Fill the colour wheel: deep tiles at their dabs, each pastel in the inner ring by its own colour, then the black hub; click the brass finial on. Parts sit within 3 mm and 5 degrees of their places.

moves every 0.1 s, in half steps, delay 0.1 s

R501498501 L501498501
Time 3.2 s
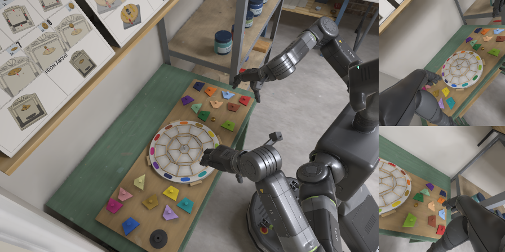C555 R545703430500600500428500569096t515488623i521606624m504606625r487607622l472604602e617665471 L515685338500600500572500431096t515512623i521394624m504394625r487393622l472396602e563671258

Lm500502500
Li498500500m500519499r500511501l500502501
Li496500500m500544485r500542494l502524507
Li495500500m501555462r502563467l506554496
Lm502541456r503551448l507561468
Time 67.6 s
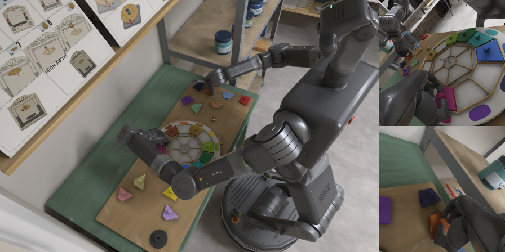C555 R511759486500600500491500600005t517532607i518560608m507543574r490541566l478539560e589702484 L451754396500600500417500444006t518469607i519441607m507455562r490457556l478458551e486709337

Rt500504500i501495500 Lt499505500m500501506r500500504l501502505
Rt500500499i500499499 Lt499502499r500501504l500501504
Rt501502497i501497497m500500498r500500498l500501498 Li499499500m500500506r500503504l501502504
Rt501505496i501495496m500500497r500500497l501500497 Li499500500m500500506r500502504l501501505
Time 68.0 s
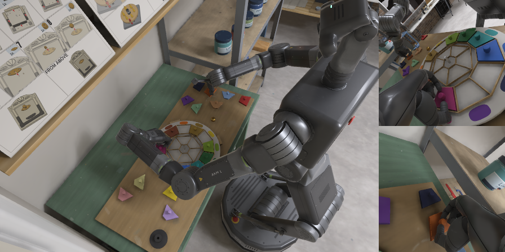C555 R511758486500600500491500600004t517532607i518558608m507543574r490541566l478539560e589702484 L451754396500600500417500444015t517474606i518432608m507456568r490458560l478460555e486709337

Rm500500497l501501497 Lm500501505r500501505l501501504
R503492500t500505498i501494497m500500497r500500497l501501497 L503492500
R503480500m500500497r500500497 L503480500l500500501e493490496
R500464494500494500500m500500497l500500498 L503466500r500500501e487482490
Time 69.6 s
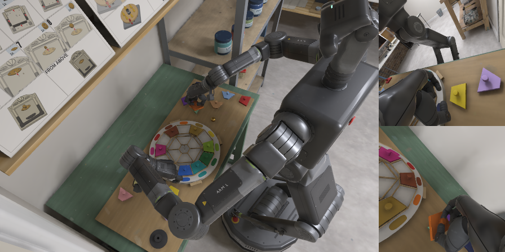C555 R490744448501600501401500512002t518534606i519558607m507544563r490542556l478542551e583690487 L464748351499600500400499496014t517473606i517433608m507457574r490460566l479461559e488688299

R451498413497410500500 L507528482
R455502418499414501500 L503518494500502500500
R460508425497422503500
R468518439497438503500
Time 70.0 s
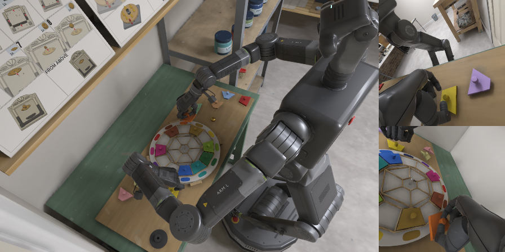C555 R480744431501600501412501453002t518534606i519558607m507544563r490542556l478542551e572686480 L465753347500600500400500501014t517473606i517433608m507457574r490460566l479461559e489687297

R481526457499456501500
R490530476499474501500
R497526491
R501518499
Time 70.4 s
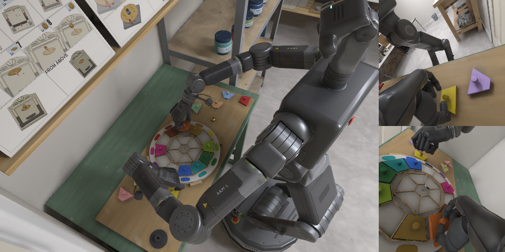C555 R476750423501600500427500431002t518534606i519558607m507544563r490542556l478542551e564689469 L465753347500600500400500501014t517473606i517433608m507457574r490460566l479461559e489687297

R503506500501500501500
hold
R503498500
hold
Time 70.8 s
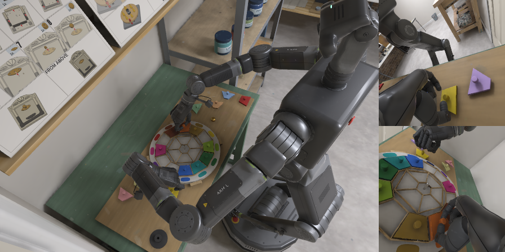C555 R476752423500600500428500431002t518534606i519558607m507544563r490542556l478542551e564691468 L465753347500600500400500501014t517473606i517433608m507457574r490460566l479461559e489687297

L503500500
R503500500 L504506501
R501502501500502500500 L504512501
R500506500 L504518501
R503508500 L503520500
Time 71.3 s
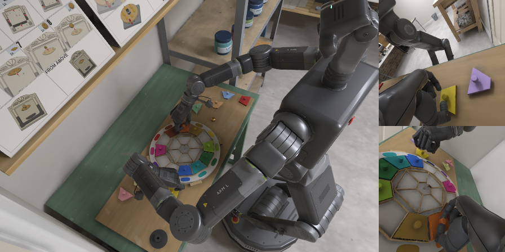C555 R476752423500600500427500431002t518534606i519558607m507544563r490542556l478542551e564691467 L465754348500600500400500501014t517473606i517433608m507457574r490460566l479461559e490688297

R503510500 L503518500
R503508500 L503510500500500500500
L503504500
hold
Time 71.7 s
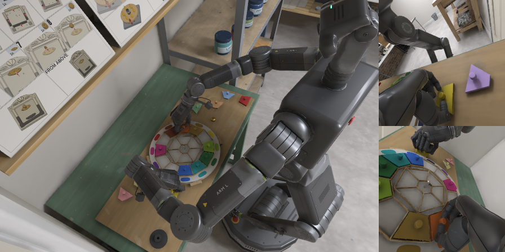C555 R476754423500600500427500432002t518534606i519558607m507544563r490542556l478542551e564692466 L465758348500600500400500501014t517473606i517433608m507457574r490460566l479461559e490690298

hold
hold
Rt500502499i500496499 Lt501495500i501505500
Rt500501500i500499500
Rt500499500i500501500 Li500505500
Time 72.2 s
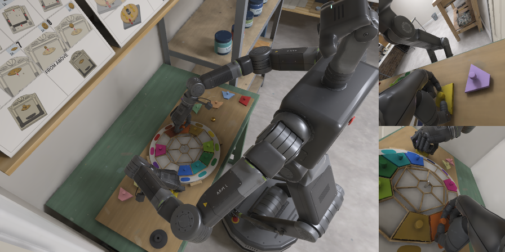C555 R476754423500600500427500432002t518534606i519558607m507544563r490542556l478542551e564692466 L465758348500600500400500501012t517473606i517433608m507457574r490460566l479461559e490690298

Rt500498500i500502500 Lt500498500i500505500
Rt500497500i500502499 Li501505500
Rt500497501i500502500 Lt500499500i501505500
Rt499493500i499508500m500499504r500499502l500499501 Lt500497500i501505500
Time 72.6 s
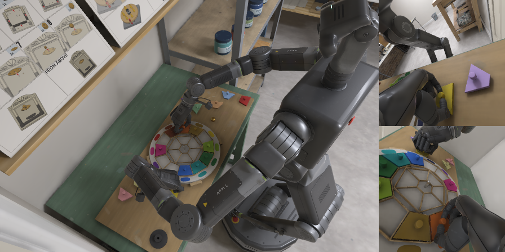C555 R476754423500600500427500432005t518532606i519560608m507544563r490542556l478542551e564692466 L465758348500600500400500501005t518468606i518440608m507457574r490460566l479461559e490690298

Rt500496500i499507500m500500506r500498506l501498505 Lt500501500i500501500
Rt500497500i499505500m500499507l500499504 Lt500498499i500502498m500500499r500500499l500500499
Rm500500506l501498504 Lt500496497i500504496m500500497r500500497l501500497
R503492500m500500505r500500502l501498503 L503492500t501494497i501505497
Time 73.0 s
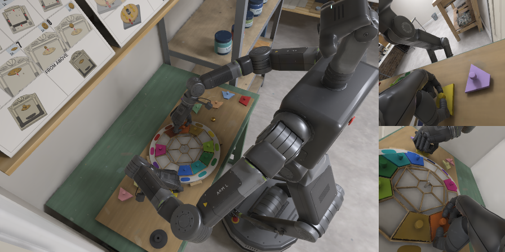C555 R476754423500600500427500432014t517526606i518567607m507544569r490540561l478540555e564692466 L465758348500600500400500501004t518468606i519442608m507457574r490460566l479461559e490690298

R503480500r500500502l501499503 L503482500t500494498i501506498m500500497r500500497
R504466501r500500502 L504464504500496500500m500500497r500500497l501500497
R503454503r500500502e494472514 L510444513500486500500t500495498m500500497
R508450509500504500500r500500502l500500501 L518436527500468500500i501506497m500500497r500500497
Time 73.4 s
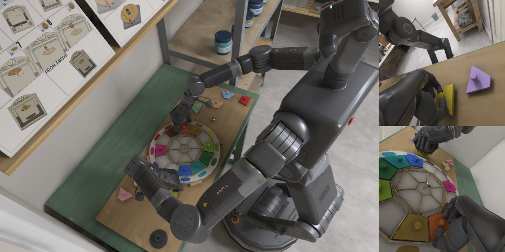C555 R476751423500600500427500432014t518526607i517567607m507544574r490540564l479539558e564691468 L465755348500600500400500500002t517466606i518443608m507457570r490460562l479461556e490689297

R521456519500514500500l500500501 L528440543500446500500m500500497r500500497l500500498
R544458541500532500500l500500501 L533454557500430500500
R567452568500552500500 L538474564500422500500m500500497r500499498l500499498
R590452591500566500500 L540490567503420500500
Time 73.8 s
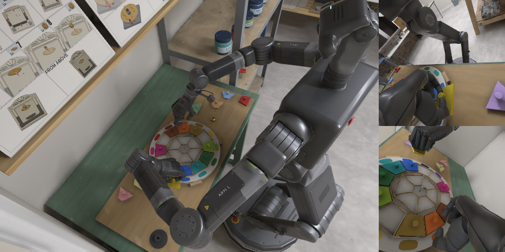C555 R479743427500600500420500439014t518526607i517567607m507544574r490540566l478539559e568685476 L470745355500600499405500469001t517466606i518443608m507457566r491460559l479461553e491682293

R602470601497576500500 L540498567503418500500
R607488606497582500500 L540498567501416501500m500499499r499499499l500499499
R608498607499584499500 L539500568501414501500
R601498603501580499500e599510540 L536500565501418501500
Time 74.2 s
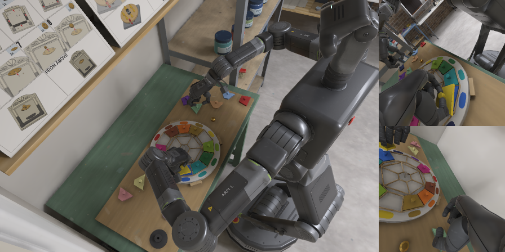C555 R498737446500600500401499485014t518526607i517567607m507544574r490540566l478539559e589682494 L477744368500600499436499423001t517466606i518443608m507456564r490459557l479460552e493674287

R593502594501572499500e585506529 L533500560503426500500m500499499r500499499l500499500
R583500584501564499500e571502520 L531498554503436500500
R576502577500558497500 L531498551501440501500
R567500571500554497500 L531498554501438501500e515576507
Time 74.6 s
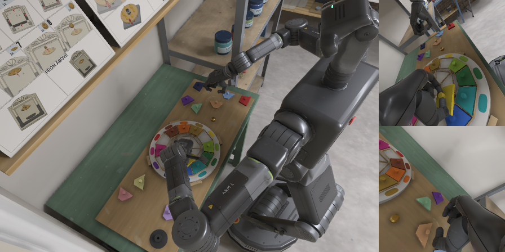C555 R515736463499600500404499529014t518526607i517567607m507544574r490540566l478539559e607684501 L483744379500600499477499403002t517466606i518443608m507455563r490458557l479459551e493671286

R563502564500548497500 L531498557503434503500e532622513
R550500551500538497500 L532498558501426501500e546658536
R536502537499528499500 L535498564501418501500
R520500520500516500500 L535496570501414501500
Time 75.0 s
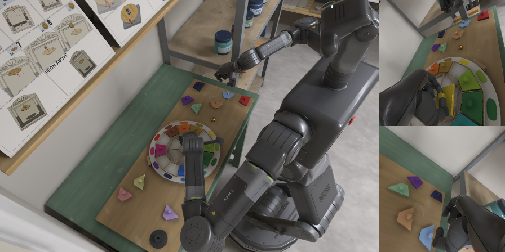C555 R529736478500600500422500562014t518526607i517567607m507544574r490540566l478539559e617684502 L490744391501600499525499403002t517466606i518443608m507455562r490458556l478459551e498692289

L536498571500414503500
L535504564499422501500
L532512555497432500500
L525524540497450500500
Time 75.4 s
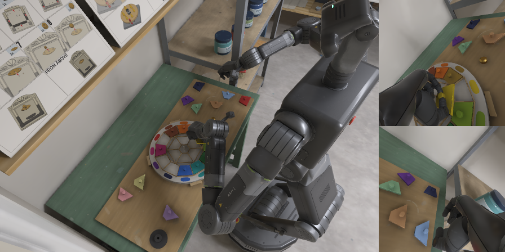C555 R531737480500600500427500568014t518526607i517567607m507544574r490540566l478539559e619684502 L496744404500600501573501432002t517466606i518443608m507455562r490458556l478459551e509722312

R500498500 L518530527499468501500
L508532511499484501500
L503524503
L501514499
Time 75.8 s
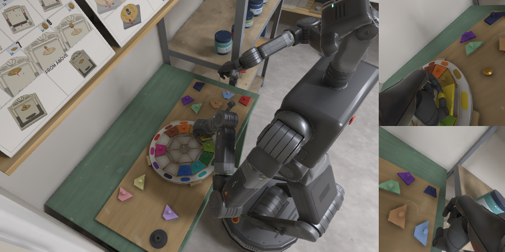C555 R531737480500600500426500568014t518526607i517567607m507544574r490540566l478539559e619684502 L500749410500600500588500453002t517466606i518443608m507455562r490458556l478459551e517731325

L501504499
hold
hold
hold
hold
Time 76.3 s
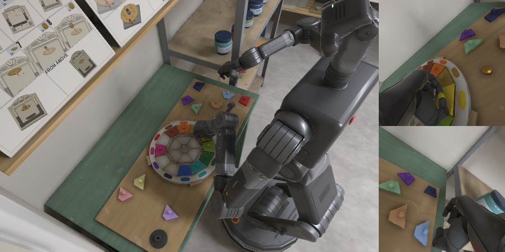C555 R531737480500600500426500568014t518526607i517567607m507544574r490540566l478539559e619684502 L500751410500600500589500453002t517466606i518443608m507455562r490458556l478459551e518731325

R499500499 L499500499
R497500497
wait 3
L500500500
L500502500500498500500i501507496r500499499
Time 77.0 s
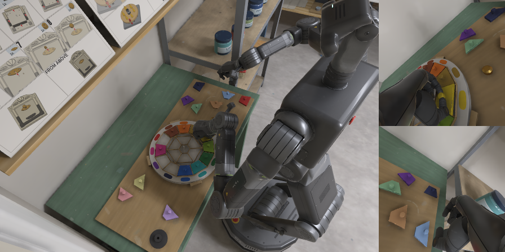C555 R531737480500600500426500568014t518526607i517567607m507544574r490540566l478539559e619685502 L500751410500600500589500453002t517466606i518443608m507455562r490458556l478459551e518731325

L500508500
L501512499
L501512499
L501508499
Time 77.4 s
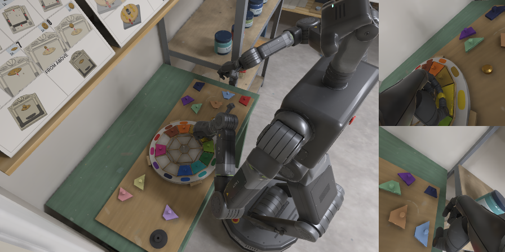C555 R531737480500600500426500568014t518526607i517567607m507544574r490540566l478539559e619685502 L500753410500600500589500454002t517466606i518443608m507455562r490457556l478458551e519732324

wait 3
Lt501498499i501503498
Lt501500500i500501500
Lt500501500i500499500
Lt500502500i500499500
Lt500503500i500498500
Lt500503500i500497500
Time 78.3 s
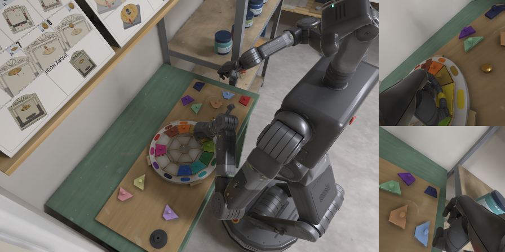C555 R531737480500600500426500568014t518526607i517567607m507544574r490540566l478539559e619685502 L500754410500600500589500454004t518467606i518441608m507455562r490457556l478458551e519732324

Lt499508501i498491499m500501504r500501504l500501502
Lt500505500i499492499m500502507l500502505
Li499495500m500502508r500502507l500501504
Lt500499500m500500506
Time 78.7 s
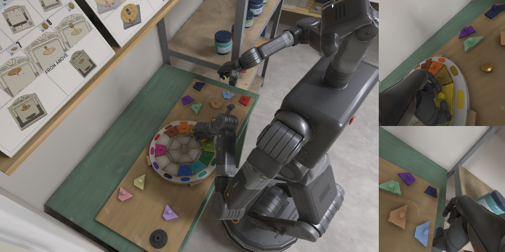C555 R531737480500600500426500568014t518526607i517567607m507544574r490540566l478539559e619685502 L500754410500600500589500454014t517474607i517433607m507456566r490458559l478460553e519732324

L500492500t500499500m499499505r500499503l500500502
L499480499r500500502
L499466499r500500502
L500454500m500500501r500501502l500500502
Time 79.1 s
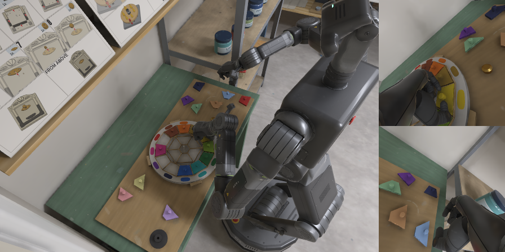C555 R531737480500600500426500568014t518526607i517567607m507544574r490540566l478539559e619685502 L500753410500600500589500454014t517474606i517432608m506456573r490459564l478460557e519732324

L494452503501504499500e474494520
L482458510500514500500
L459460521500534500500r500500501l501501501
L433452538500554500500
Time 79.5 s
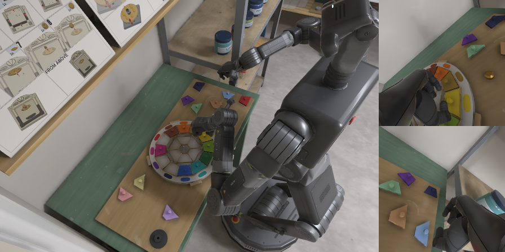C555 R531737480500600500426500568014t518526607i517567607m507544574r490540566l478539559e619685502 L498744411500600500587500451014t517473606i517432608m506456574r490460565l478460559e514731328

L418454545500566500500
L418474545500566500500
L433490535501554499500
L453496524501538499500
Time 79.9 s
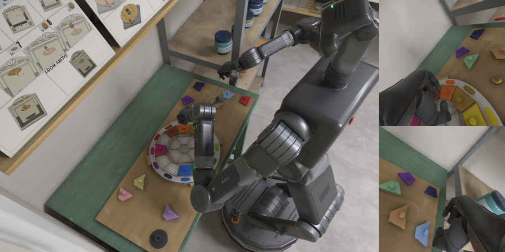C555 R531737480500600500426500568014t518526607i517567607m507544574r490540566l478539559e619685502 L484737419500600499561499421014t517473606i517432608m506456574r490460566l479461559e500721328

L476496513503522500500
L490498504
hold
hold
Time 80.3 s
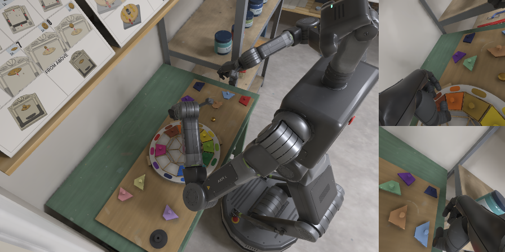C555 R530737480500600500426500568014t518526607i517567607m507544574r490540566l478539559e619685502 L478737422500600500546500411014t517473606i517432608m506456574r490460566l479461559e496718328

hold
hold
hold
Le521522516
Le544544530
